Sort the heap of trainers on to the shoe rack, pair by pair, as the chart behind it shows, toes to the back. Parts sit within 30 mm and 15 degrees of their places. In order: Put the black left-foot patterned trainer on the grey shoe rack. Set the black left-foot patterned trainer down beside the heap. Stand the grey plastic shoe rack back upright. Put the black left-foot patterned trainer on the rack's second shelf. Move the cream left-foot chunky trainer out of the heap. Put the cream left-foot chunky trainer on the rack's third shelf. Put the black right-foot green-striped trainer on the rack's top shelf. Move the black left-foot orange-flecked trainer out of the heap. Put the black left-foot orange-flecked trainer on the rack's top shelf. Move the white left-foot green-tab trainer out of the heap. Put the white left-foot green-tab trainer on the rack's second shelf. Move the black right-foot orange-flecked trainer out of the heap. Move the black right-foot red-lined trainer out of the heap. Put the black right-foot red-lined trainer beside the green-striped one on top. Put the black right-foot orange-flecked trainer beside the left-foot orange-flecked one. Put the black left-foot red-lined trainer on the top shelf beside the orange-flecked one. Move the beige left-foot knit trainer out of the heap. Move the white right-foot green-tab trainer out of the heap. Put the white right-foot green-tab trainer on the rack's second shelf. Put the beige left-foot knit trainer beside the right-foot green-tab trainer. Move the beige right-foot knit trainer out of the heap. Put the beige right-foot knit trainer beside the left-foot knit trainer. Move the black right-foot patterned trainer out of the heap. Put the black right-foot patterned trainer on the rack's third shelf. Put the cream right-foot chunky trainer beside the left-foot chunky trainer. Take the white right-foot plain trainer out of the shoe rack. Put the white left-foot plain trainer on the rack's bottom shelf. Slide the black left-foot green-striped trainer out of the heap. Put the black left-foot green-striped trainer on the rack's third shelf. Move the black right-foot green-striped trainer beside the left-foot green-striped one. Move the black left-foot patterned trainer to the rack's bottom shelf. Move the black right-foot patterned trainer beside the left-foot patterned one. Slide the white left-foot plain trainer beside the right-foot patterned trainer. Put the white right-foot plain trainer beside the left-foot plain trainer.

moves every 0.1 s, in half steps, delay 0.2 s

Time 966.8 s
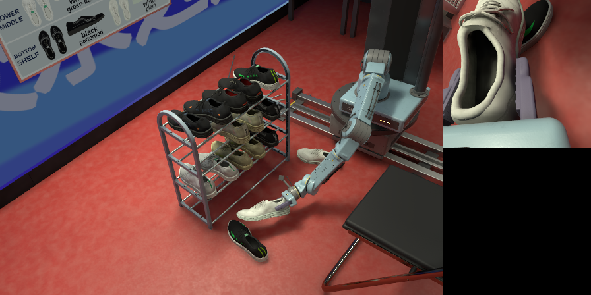C542 R524872552408520465479550584057e619797582

hold
hold
hold
hold
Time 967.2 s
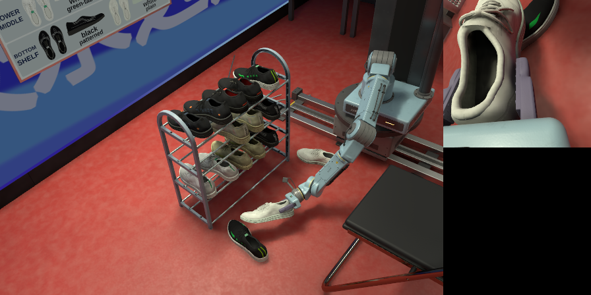C542 R525872551408520465479550584057e620797581

hold
R520490497492500494500
R542478489482500484500
R564466465472500475500
R573464446465500468500
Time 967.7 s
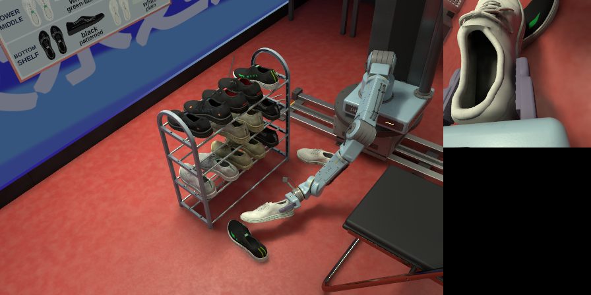C542 R528871551409522464481554582057e622792578

R576466429459500462500
R568474421456500459500
R556484415456498459500
R547496416456498459500
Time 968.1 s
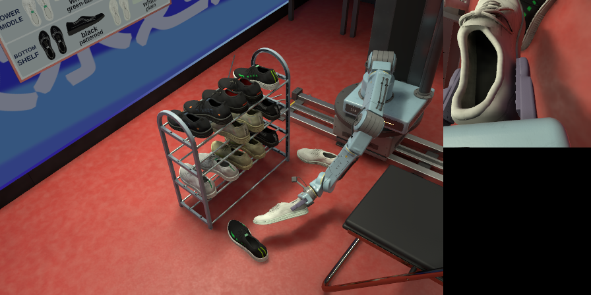C542 R542865541415532458494574567057e625778575

R530512425462500465500
R518520431466500469500e487526507
R507528436469500472500e520554494
R493540439469500475500e518578501
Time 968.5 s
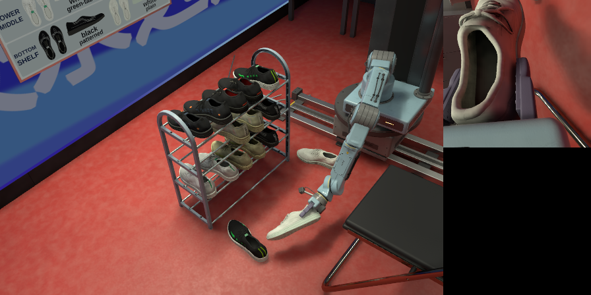C542 R552865522427541445521590540057e619774577

R479550445473500479500e494598517
R456548465484500487500e476598533
R442532479e466590542
R443522489e465582547
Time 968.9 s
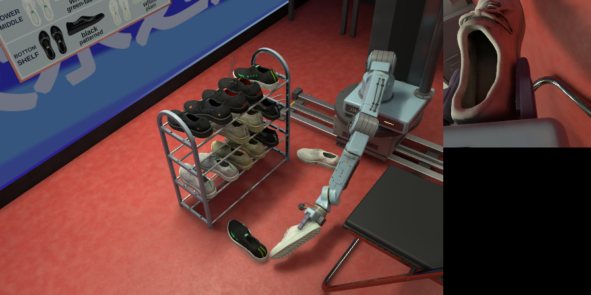C542 R549874509435542437537590522057e619792580

R453520493e469582548
R472512497e482558535
R489504500e493526516
Re497504503
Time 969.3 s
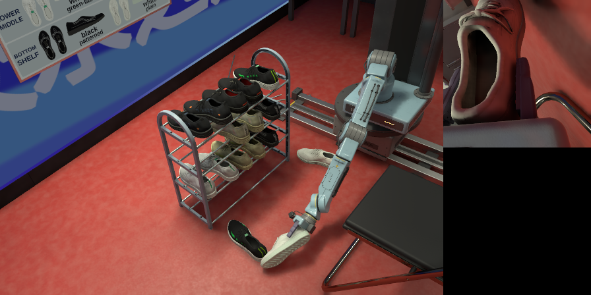C542 R538879507435542437538590521057e612808589

hold
hold
R507500516499506501500
R516500532499514501500
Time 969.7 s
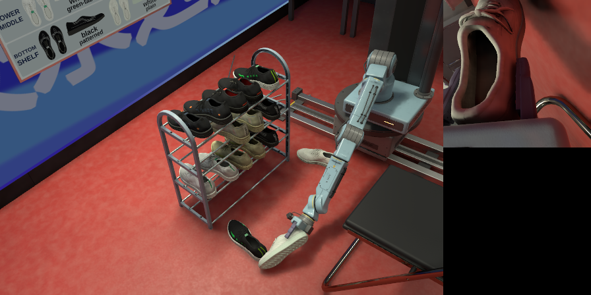C542 R538879507435542437538590521057e612808590

R521498544500518500500
R521498549500522500500e538452462
R521500552501524499500
R521500549501522501500
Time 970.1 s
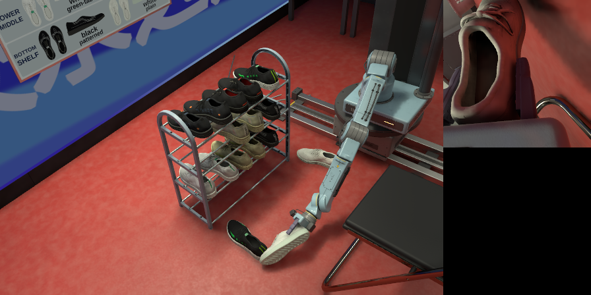C542 R541879514429541443539591516057e618797582

R518498549501524501500
R517498548500524500500
R514498548500522500500
R511500545501520501500
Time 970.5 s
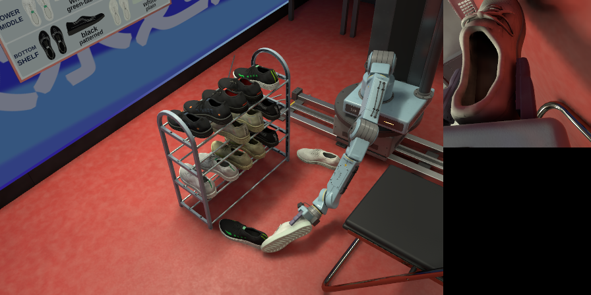C542 R546879524420541456542590510057e624791577

R507500527
R503498508500504500500
hold
R500500500
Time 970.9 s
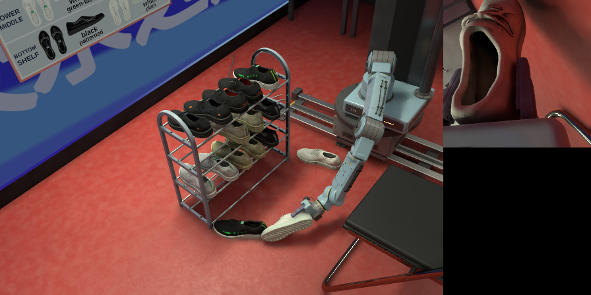C542 R548879532416541465542590505056e626789576

R500502503
R503500517500502500500
R506500534500504500500
R506500545500506500500
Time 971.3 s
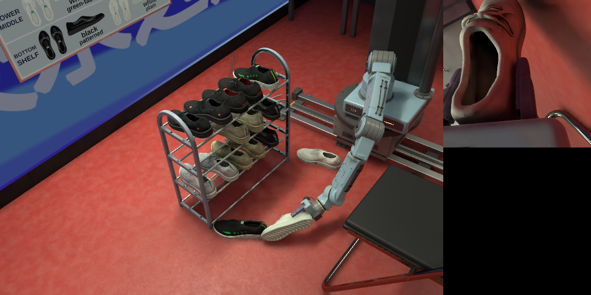C542 R548879532416541465542590505057e627789576

R503498548500506500500
R499498550500506500500
R494498548500508500500
R490498550500508503500
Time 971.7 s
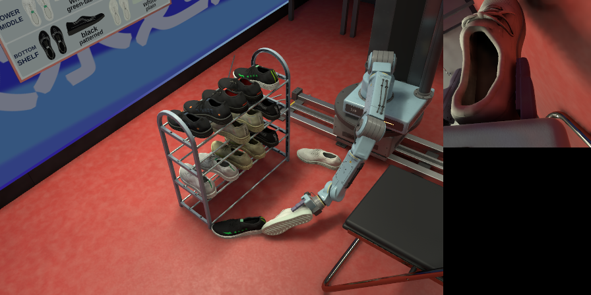C542 R549879542415542468543590504056e627785575

R489498548500506503500
R486498545499506501500
R483498540500506500500
R489500525
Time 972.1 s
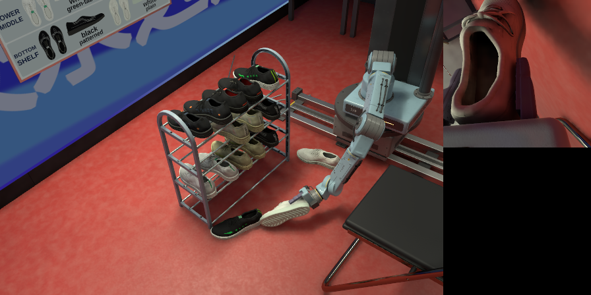C542 R547879552414541472543590502056e625784575

hold
hold
hold
R516486496
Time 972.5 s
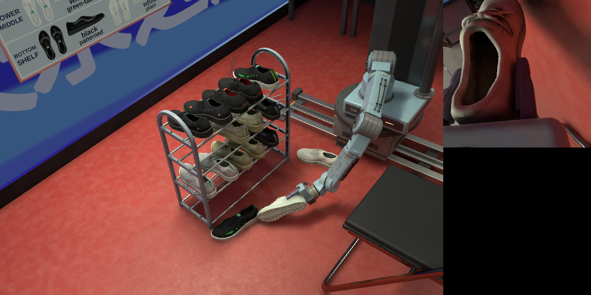C542 R545879557413542473543590501056e624784576

R533470493e534472483
R547452498
R552446515504500501500
R547454532518504499500
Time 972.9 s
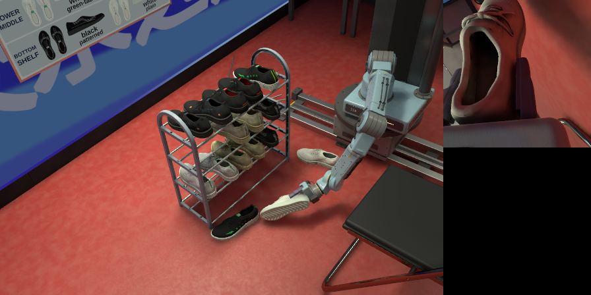C542 R550875556413542474543590501056e627780574

R535470544535510496500
R524490552548514494500
R520504557555514493500
R518512552552514493500
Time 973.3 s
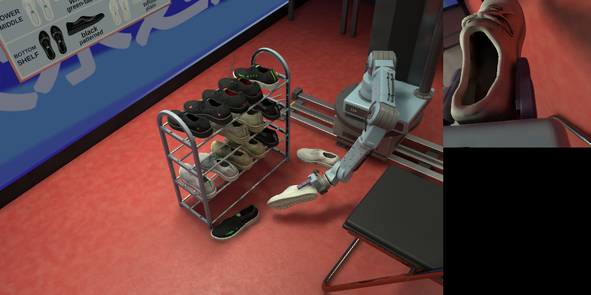C542 R560867565413549490547587518056e637767570

R516512547549512493500
R513512544548512494500
R511510542545512494500
R514512542545510494500
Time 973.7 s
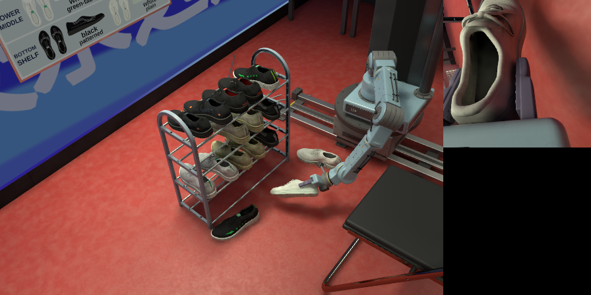C542 R563869575417552517554572544056e641768570

R514512545549512493500
R516512549554514491500
R513510552558514493500
R513510552559512491500
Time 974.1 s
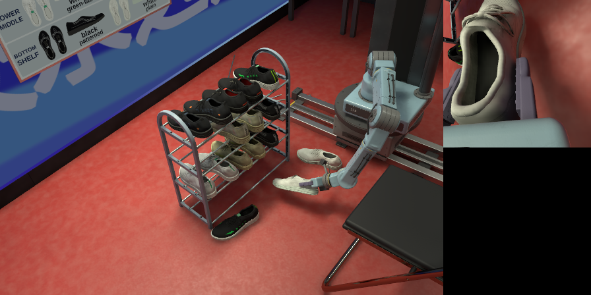C542 R566872585423546543563549560056e636773571

R511508554559514491500
R507504552557514491500
R504502544548512494500
R500498534535508496500
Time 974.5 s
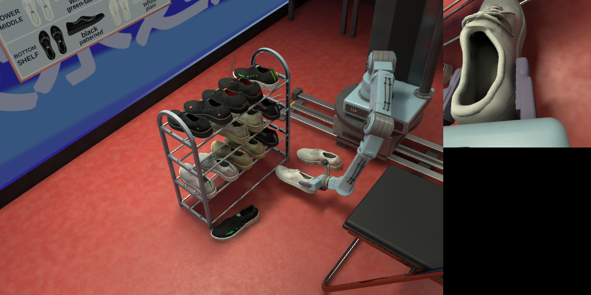C542 R569873597431527567572516567057e633784573

R499498521520504497500
hold
R499498501503500500500
R499498499
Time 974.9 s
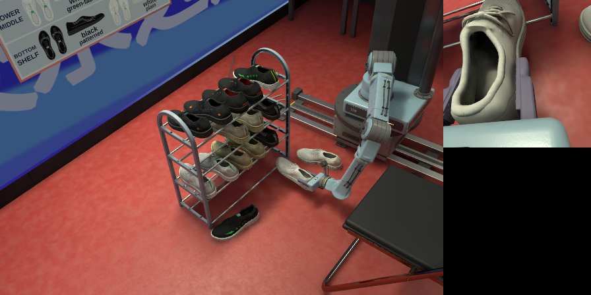C542 R569874602435517574575503566057e633790574

hold
hold
R503496514503494503500
R504494533504486504500
R485496547504488504500
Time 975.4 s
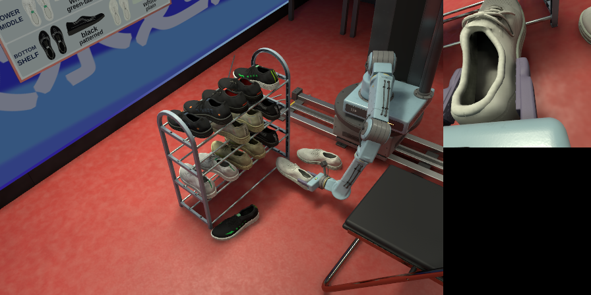C542 R569873602435517574575502566057e633790574

R456498555
R439500564
R435500565
R436502564e446510523
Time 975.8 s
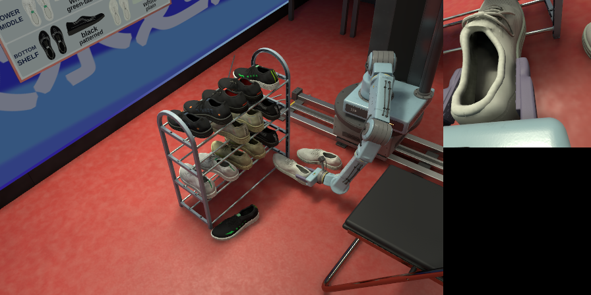C542 R563873613429513569570502571057e630791575

R436500564
R435500565
R435500562
R435500562
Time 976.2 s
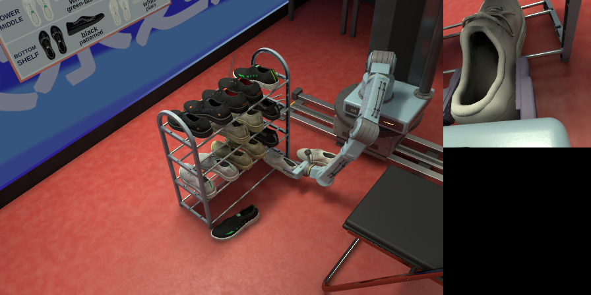C542 R549873627429513570570502571057e618794581

R436500564
R444502557
R455506543
R473516527497500500500
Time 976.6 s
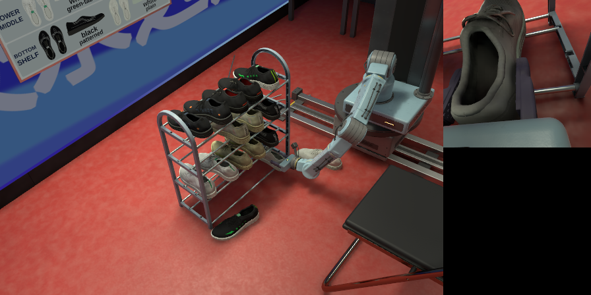C542 R535874641430513570570502571057e608797587

R489526511496500496515
R499522501
hold
hold
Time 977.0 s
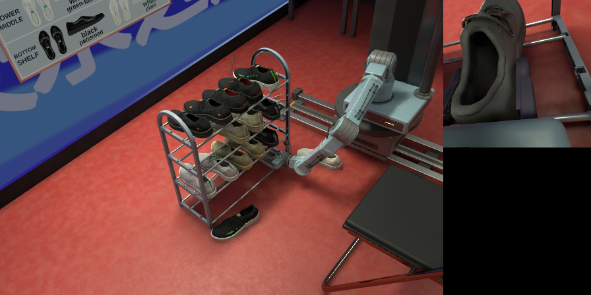C542 R530877645430516569571502571058e605800591

hold
R501500501
R504500504
R504500504
hold
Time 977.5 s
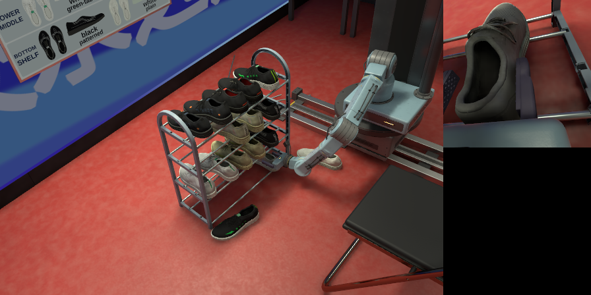C542 R530878646430516569571502571072e605801591

hold
R516496484
R532492467
R548490452
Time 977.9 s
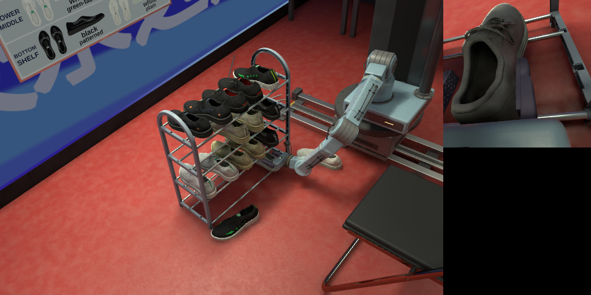C542 R531878646430516569571502571072e606800590

R554486446500498500500
R556478432499492496500
R555472422499484493500e556452457
R552466411499478490500
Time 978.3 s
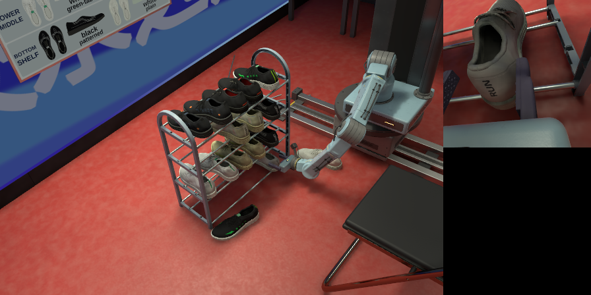C542 R540876637429516569570502572072e613797584

R549462405499474487500
R549460402497472486500
R551460401497470486500
R551460401497470486500
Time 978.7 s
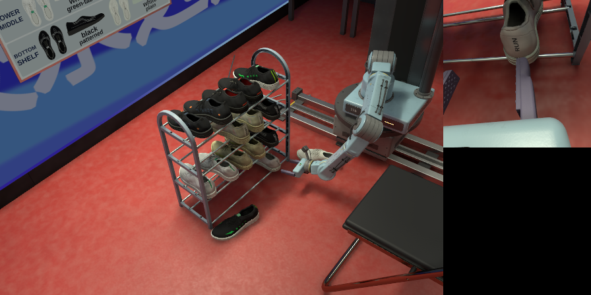C542 R553868615420524554555498583072e631781573

R551460401499470487500
R549462405499472487500
R546464411499474487500
R537470429499480490500
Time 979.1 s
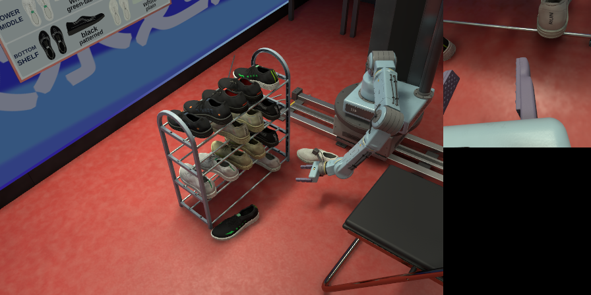C542 R564859594412533535535495594072e646767569

R527480448499484493500
R513490473
hold
hold
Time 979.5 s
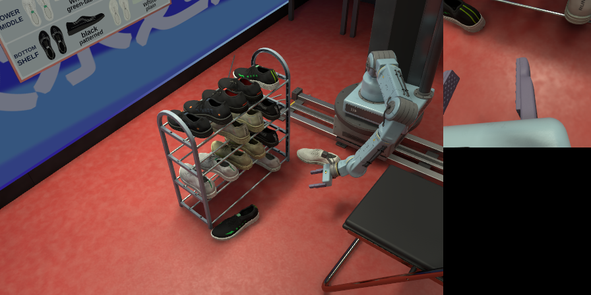C542 R571853580411539521521494598072e653760568

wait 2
R500500500
B500495500
B500484500
B500468500
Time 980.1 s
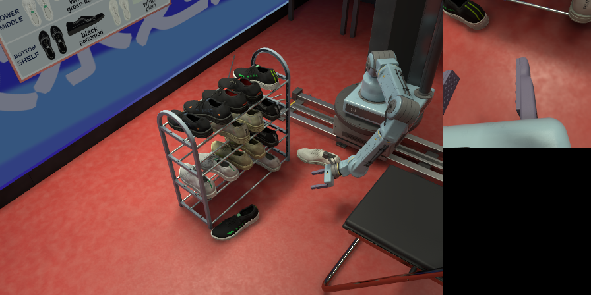C542 R571853579411539522521494598072e652760568

B499456499
B499450499
B500452499
B500460500
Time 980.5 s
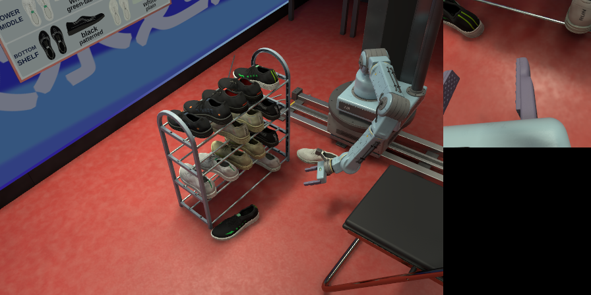C542 R560853589411539522521494598072e639760580

B499475500
hold
hold
hold
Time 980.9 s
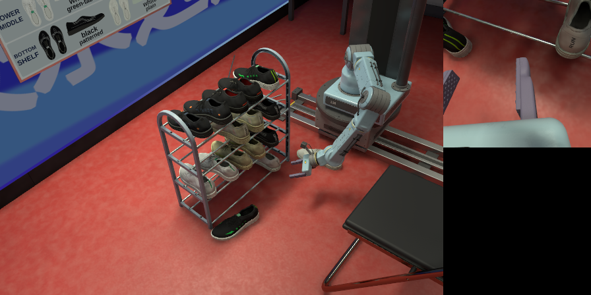C542 R549853600411539522521494598072e630760588

hold
hold
hold
R484510490499494499500
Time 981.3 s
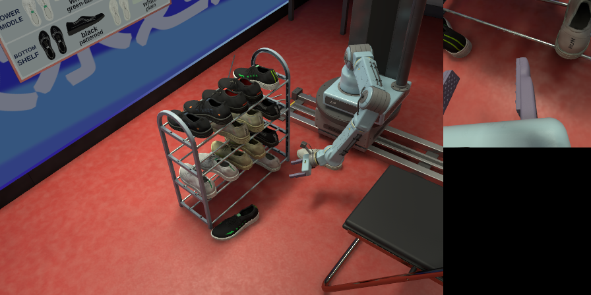C542 R549853599411539522521494598072e631760587

R466522480500488497500
R448534470499480496500
R432542461497474494500
R421548455496470493500
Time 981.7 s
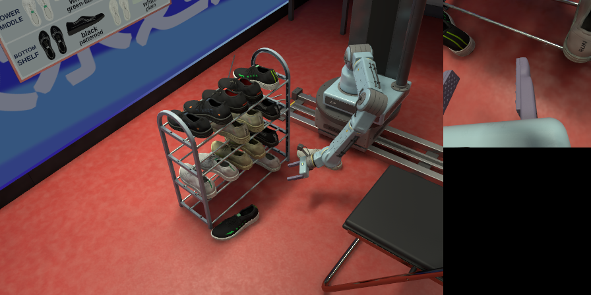C542 R543858595410541514513494599072e627764588

R418552452496466493500
R416554451496466493500
R416554451497466492500
R419550451496468493500
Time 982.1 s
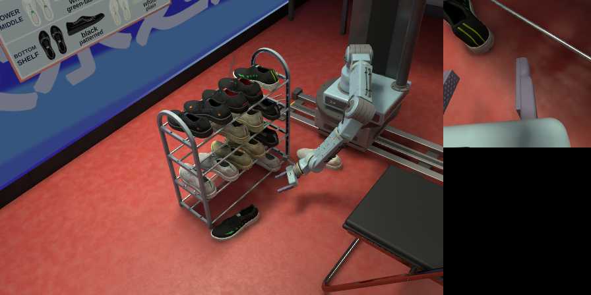C542 R525869585411546492490497599072e614776590

R426546455496470493500
R442538465497474494500
R459526476499482496500
R479514487499490499500
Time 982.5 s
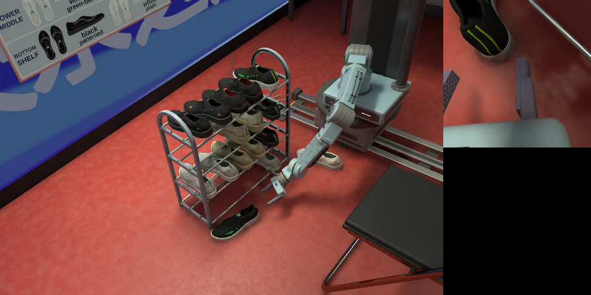C542 R510878576417549473469499595072e597785598

hold
hold
hold
hold
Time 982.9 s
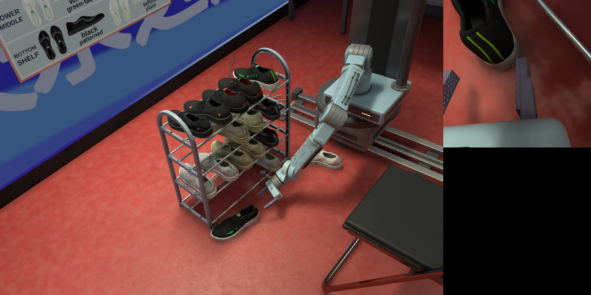C542 R507880575419550469465500594072e594787600

hold
R501500499
hold
R501500499
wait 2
R483508489
R466518477
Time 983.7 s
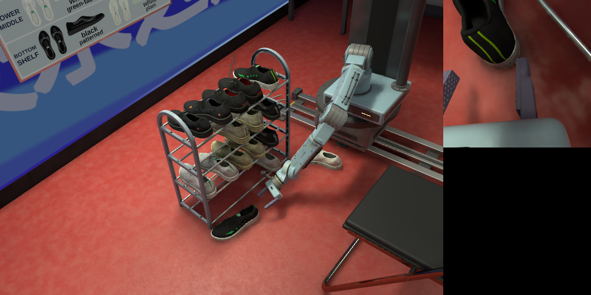C542 R507880574419550469465500594072e594787600

R456524476
R456524479
R462522485
R469520489
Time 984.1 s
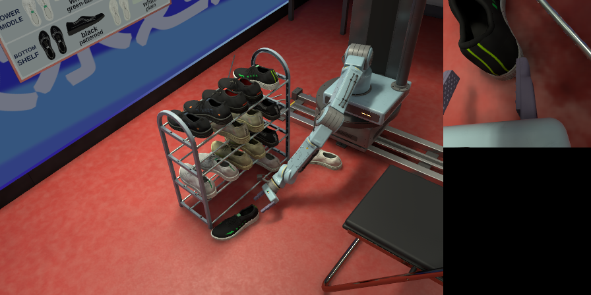C542 R500884570419550470465500594072e590797605

R472518489
R475518489500500500493
R487510487
R497504492500500500481
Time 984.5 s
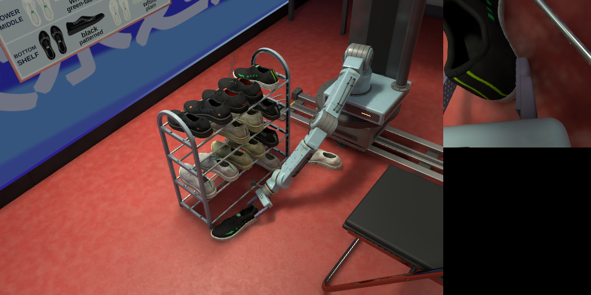C542 R493888568419550470465500594072e586806611

R503502492
R503502492
hold
R500500497500500500490
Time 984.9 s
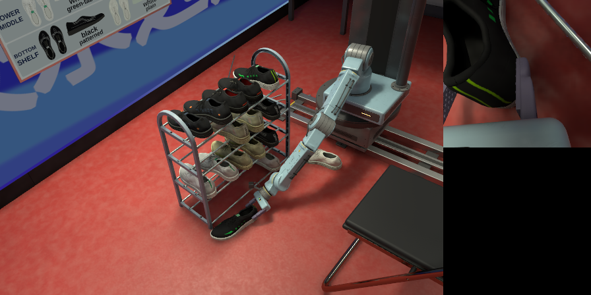C542 R492889566419550470465500594065e586808612

R500500500499500499490
R508498500500500500490
R525496500500500500490
R540494500
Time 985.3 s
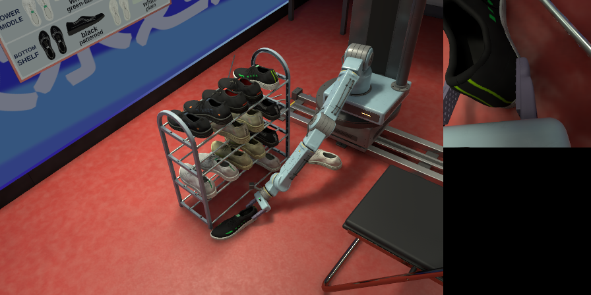C542 R493889566419550470465500594062e586808612

R547492501
R551492503500506500500
R561494504500516500500
R569500504499524499490
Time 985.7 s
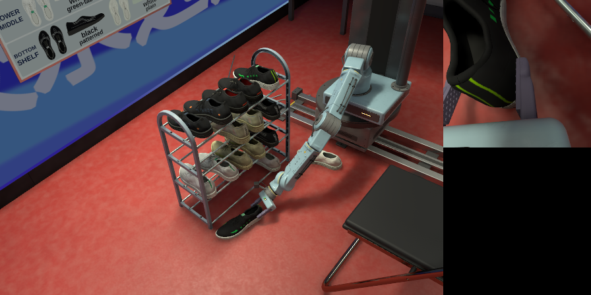C542 R500888566419550470465500594061e591803606

R574500506499526499490
R574502506500526500490
R575502507500526500500
R575504507499528499500
